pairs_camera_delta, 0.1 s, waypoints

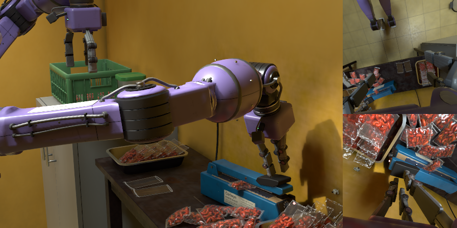R 268 122 1271, 29 81 50, -74 -15 66, 10. L -230 -121 1393, 3 97 24, -40 -21 89, 128. Camera 586, -2 -97 -24

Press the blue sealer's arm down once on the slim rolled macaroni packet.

R: position x=+1 y=+5 z=+1 rotation rx=-0.4 ry=+0.1 rz=+0.1 grip=+1 | L: position x=+1 y=+0 z=+0
